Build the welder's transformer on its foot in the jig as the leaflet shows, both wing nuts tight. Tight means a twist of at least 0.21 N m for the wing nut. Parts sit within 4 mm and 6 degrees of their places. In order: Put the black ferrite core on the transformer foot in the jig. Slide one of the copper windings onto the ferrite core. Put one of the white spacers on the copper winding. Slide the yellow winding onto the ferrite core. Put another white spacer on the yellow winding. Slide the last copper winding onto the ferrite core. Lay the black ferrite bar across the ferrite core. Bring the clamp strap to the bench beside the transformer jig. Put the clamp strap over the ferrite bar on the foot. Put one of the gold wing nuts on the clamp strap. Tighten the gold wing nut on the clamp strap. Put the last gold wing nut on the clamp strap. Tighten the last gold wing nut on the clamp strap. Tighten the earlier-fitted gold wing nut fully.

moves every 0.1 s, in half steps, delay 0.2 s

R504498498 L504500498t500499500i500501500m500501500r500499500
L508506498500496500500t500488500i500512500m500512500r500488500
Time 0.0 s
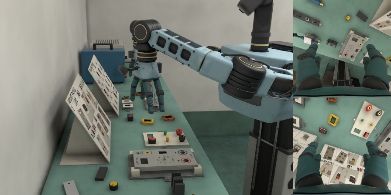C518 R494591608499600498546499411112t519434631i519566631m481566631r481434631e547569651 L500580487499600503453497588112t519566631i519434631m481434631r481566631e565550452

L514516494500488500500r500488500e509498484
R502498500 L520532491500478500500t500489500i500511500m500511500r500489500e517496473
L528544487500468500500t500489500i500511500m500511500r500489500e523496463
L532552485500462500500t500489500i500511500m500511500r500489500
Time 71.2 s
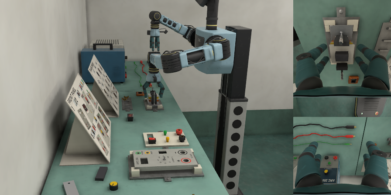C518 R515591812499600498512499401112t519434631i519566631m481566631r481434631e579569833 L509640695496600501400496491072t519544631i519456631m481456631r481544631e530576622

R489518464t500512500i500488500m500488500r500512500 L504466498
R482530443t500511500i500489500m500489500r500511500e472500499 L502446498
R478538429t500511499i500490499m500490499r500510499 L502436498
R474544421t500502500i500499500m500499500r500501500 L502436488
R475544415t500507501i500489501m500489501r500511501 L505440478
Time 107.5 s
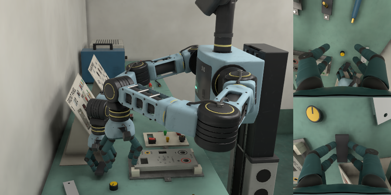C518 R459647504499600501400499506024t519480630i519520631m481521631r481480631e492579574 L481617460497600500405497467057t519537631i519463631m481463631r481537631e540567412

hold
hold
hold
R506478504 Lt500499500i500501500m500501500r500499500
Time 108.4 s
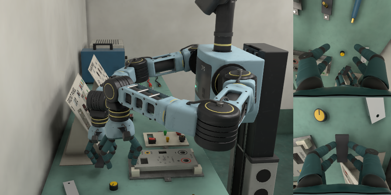C518 R460638504499600501400499506024t519480630i519520631m481521631r481480631e491573576 L481617460497600500405497467056t519536631i519464631m481464631r481536631e540566412

R553444538502492500500
R566462550502488500500e492480562
R576472558502486498500 Le498506502
R580478563500484498500 L500498504
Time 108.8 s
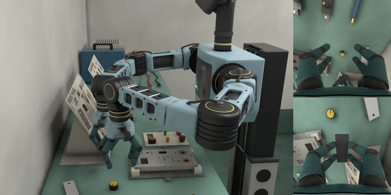C518 R468625509498600501400498502024t519480630i519520631m481521631r481480631e489568585 L481617460497600500405497467056t519536631i519464631m481464631r481536631e540566412

R582480563502484498500 L484502507
R580480563502486498500 L462506513500498500500
R566484552502488498500 L439510518500494500500
R549488540 L421512524
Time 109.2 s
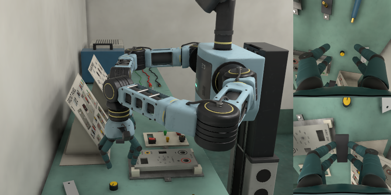C518 R482622519497600501400497493024t519480630i519520631m481521631r481480631e489567597 L478617461497600500406497467056t519536631i519464631m481464631r481536631e538568413

R527494523i500479491r500519493 L411514527498494502500
R514496512500498498500 L407514529498492502500
R506498504500498498500 L407514529500492502500
L407512527500492502500
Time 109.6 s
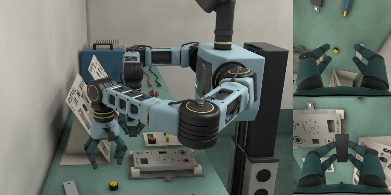C518 R488620524498600501401498490024t519480630i519520631m481520631r481480631e489566602 L465619464498600500407498464056t519536631i519464631m481464631r481536631e526569421

L409512529500494502500
L413516529498494504500
L427530530498494504500
L443546530
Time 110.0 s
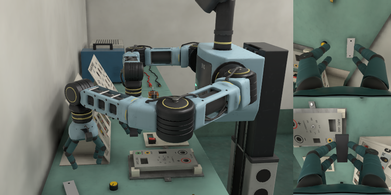C518 R488620524498600501401499489024t519480630i519520631m481520631r481480631e489566602 L449622469499600500408499460056t519536631i519464631m481464631r481536631e515570433

L465566531
L483576529
L495570524
L501554518
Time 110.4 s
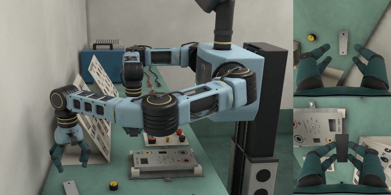C518 R488620524498600501401499489024t519480630i519520631m481520631r481480631e489566602 L440631474498600499409498458056t519536631i519464631m481464631r481536631e509574442

L502530510
hold
hold
hold
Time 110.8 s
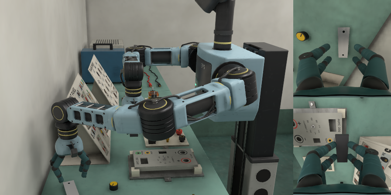C518 R488620524498600501401499489024t519480630i519520631m481520631r481480631e489566602 L439640477497600499409497458056t519536631i519464631m481464631r481536631e509577444

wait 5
L504500500
L502506500
L502510498
L502512500
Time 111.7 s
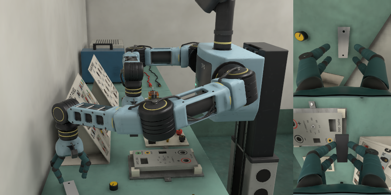C518 R488620524498600501401499489024t519480630i519520631m481520631r481480631e489566602 L439640477497600499409497458056t519536631i519464631m481464631r481536631e509577444

L502512500
L502512500
L502512500
L502514500
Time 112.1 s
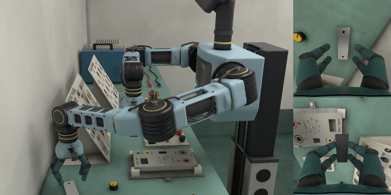C518 R488620524498600501401499489024t519480630i519520631m481520631r481480631e489566602 L439642476497600499409497458056t519536631i519464631m481464631r481536631e509578445

L502514500
L502512498
L502512498
L502512498
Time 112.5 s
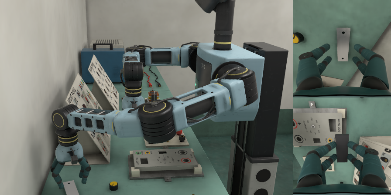C518 R488620524498600501401499489024t519480630i519520631m481520631r481480631e489566602 L439645476497600499409497458056t519536631i519464631m481464631r481536631e509579445

L502512500
L502512500
L504514500
Ri500478490m500481493 L504514500
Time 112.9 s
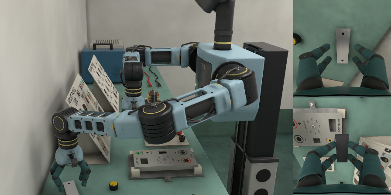C518 R488620524498600501401499489024t519480630i519520631m481520631r481480631e489566602 L439647476497600499409497458056t519536631i519464631m481464631r481536631e509580446

L502514500
L502512500
L502512498
L502512500
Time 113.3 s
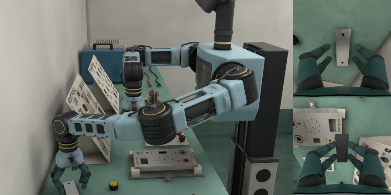C518 R488620524498600501401499489024t519480630i519520631m481521631r481480631e489566602 L439650476497600499409497458056t519536631i519464631m481464631r481536631e509581446

L502512500
L502512500
L502510500
hold
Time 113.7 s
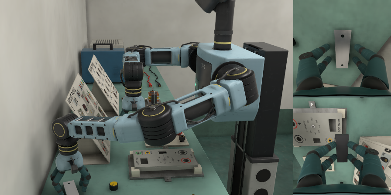C518 R488620524498600501401499489024t519480630i519520631m481521631r481480631e489566602 L439652475497600499409497458056t519536631i519464631m481464631r481536631e509582447

hold
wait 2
Lt500495500i500505500m500505500r500495500
hold
Lt500495500i500505500m500505500r500495500
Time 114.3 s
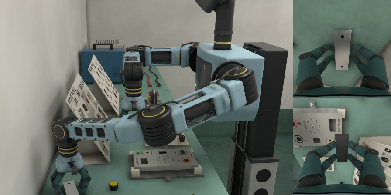C518 R488620524498600501401499489024t519480630i519520631m481521631r481480631e489566602 L439653475497600499409497458056t519536631i519464631m481464631r481536631e509582447

Lt500495500i500505500m500505500r500495500
Lt500495500i500505500m500505500r500495500
Lt500495500i500505500m500505500r500495500
Lt500495500i500505500m500505500r500495500
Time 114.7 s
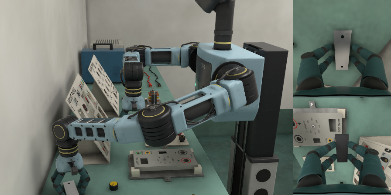C518 R488620524498600501401499489024t519480630i519520631m481521631r481480631e489566602 L439653475497600499409497458041t519528631i519471631m481471631r481529631e509582447

Lt500495500i500505500m500505500r500495500
Lt500501500i500505500m500505500r500495500
Lt500498499i500503499m500503499r500497499
Lt500493498i500510497m500510497r500491497
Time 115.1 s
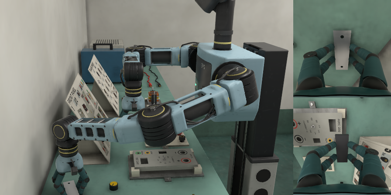C518 R488620524498600501401499489024t519480630i519520631m481521631r481480631e489566602 L439653475497600499409497458033t519525631i519475631m481475631r481525631e509582447

Lt500488497i500516495m500516495r500484495
Lt500487496i500518494m500518494r500481494
Li500518494m500518494
Lt500489497
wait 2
Re500510498 L504478500e500502492
L504458500
L504432500
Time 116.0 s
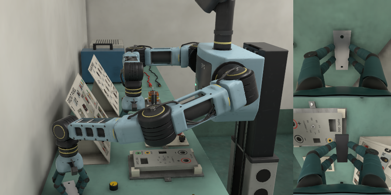C518 R488620524498600501401499489024t519480630i519520631m481521631r481480631e489567602 L439653475497600499409497458031t519523630i519476631m481476631r481523631e509582447

L506418498t500490497i500515495m500515495r500485495
L520414497500504500500m500514496
L536422493500506500500i500514496r500484494
L558436488500510500500m500513496
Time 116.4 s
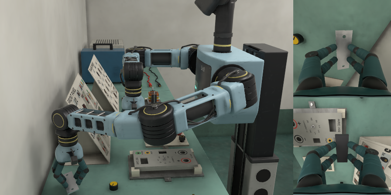C518 R488620524499600501401499489024t519480630i519520631m481521631r481480631e489568602 L440639475496600499409496459024t519521630i519481630m481481630r481520630e510578442

L575450482500512500500
L587458479500514498500
L591460479500516498500
L593462479500516498500
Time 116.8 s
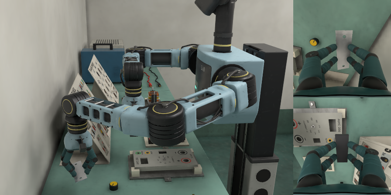C518 R488620524499600501401499489024t519480630i519520631m481521631r481480631e489568602 L452630472495600499406495466024t519521630i519481630m481481630r481520630e517575431

L593462481500516498500
L593464481500516498500
L593464481500516498500
L591464479500516498500
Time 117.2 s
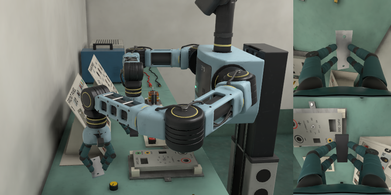C518 R488620524499600501401499489024t519480630i519520631m481521631r481480631e489568602 L468624468495600500403495475024t519521630i519481630m481481630r481520630e527573421

L591462479500516496500
L591462479500516496500
L589462481500516498500
L575470484500512498500
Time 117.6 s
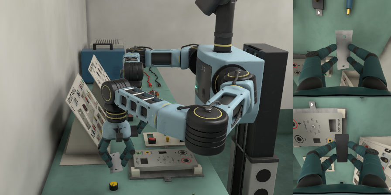C518 R488620524499600501401499489024t519480630i519520631m481521631r481480631e489568602 L481618465495600500402495483024t519521630i519481630m481481630r481520630e538570413

L556476488500510498500
L532486493
hold
hold
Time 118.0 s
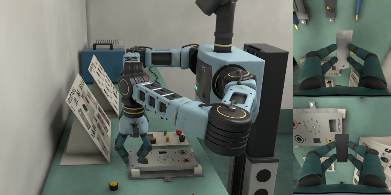C518 R488620524498600501401499489024t519480630i519520631m481521631r481480631e489568602 L491614463495600500401495489024t519521630i519481630m481481630r481520630e547568409

hold
hold
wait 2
B499495500
B497488500
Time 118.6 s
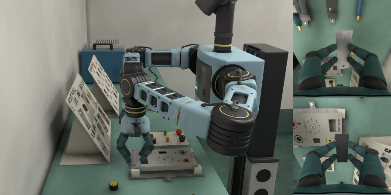C518 R488620524498600501401499489024t519480630i519520631m481521631r481480631e489568602 L492614462496600501401496489024t519521630i519481630m481481630r481520630e547568409

B496481500
B495475500
L504496508 B493469500
B492463500
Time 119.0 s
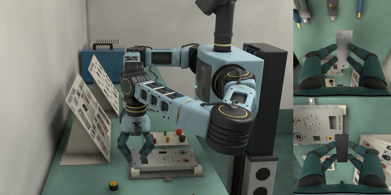C518 R489620530498600502401499489024t519480630i519520631m481521631r481480631e490568610 L492614468496600501401496489024t519521630i519481630m481481630r481520630e547568417

B491458500
B489453500
B488448499
B488443499
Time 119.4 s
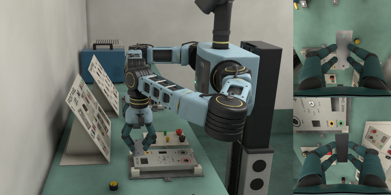C518 R491620549499600502401499489024t519480630i519520631m481521631r481480631e492568628 L495614488496600501401496489024t519521630i519481630m481481630r481520630e550568435

L502498504 B487440500
B486437500
B485434500
B485432500
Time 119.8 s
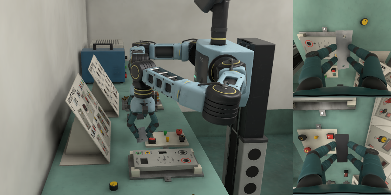C518 R494620576499600501401499489024t519480630i519520631m481521631r481480631e495568654 L497614515496600501401496489024t519521630i519481630m481481630r481520630e552568462

B484431500
B484430500
B484429500
B485429499
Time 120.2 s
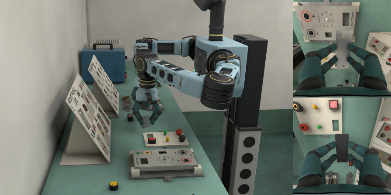C518 R497620603498600501401499489024t519480630i519520631m481521631r481480631e499568685 L501614542496600501401496489024t519521630i519481630m481481630r481520630e556568492

B485430499
B485431500
B485433500
B486436500
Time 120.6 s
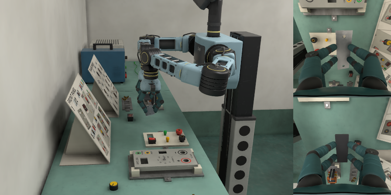C518 R501620635499600501401499489024t519480630i519520631m481521631r481480631e503568716 L504614574496600500401496489024t519521630i519481630m481481630r481520630e560568524

B486439500
B487443500
B488447500
B490452500
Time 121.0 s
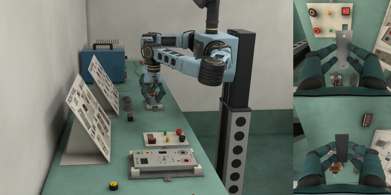C518 R505620666498600501401499489024t519480630i519520631m481521631r481480631e506568744 L508614605496600500401496489024t519521630i519481630m481481630r481520630e563568551

B491456500
B491462500
B492467500
B494473500
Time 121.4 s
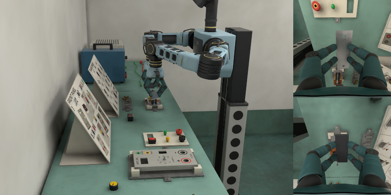C518 R507620686499600501401499489024t519480630i519520631m481521631r481480631e508568764 L510614625496600500401496489024t519521630i519481630m481481630r481520630e565568571

Li500513496m500512496r500483493 B496479500
B497486500
B498493500
hold
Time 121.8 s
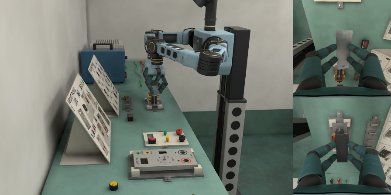C518 R508620695498600501401499489024t519480630i519520631m481521631r481480631e509568773 L511614634496600500401496489024t519521630i519481630m481481630r481520630e566568580

hold
hold
hold
hold
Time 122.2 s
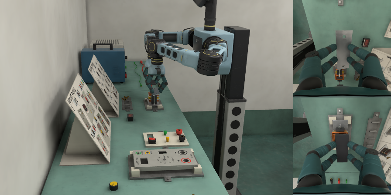C518 R508620696498600502401499489024t519480630i519520631m481521631r481480631e510568774 L512614634496600501401496489024t519520630i519481630m481481630r481520630e567568581

L504510508500500504500
L504526510500500506500
L506546512500500510500
L508558514500500512500
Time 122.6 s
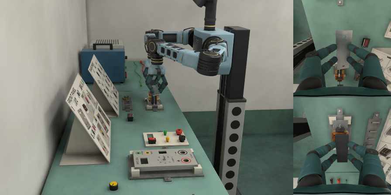C518 R508620696498600501401499489024t519480630i519520631m481521631r481480631e510568774 L512615635495600500401495489024t519520630i519481630m481481630r481520630e567569581

L507564518500500514500
L507566518500500514500
Ri500477490m500482494r500518494 L507566518499500516500
L507568518499500516500
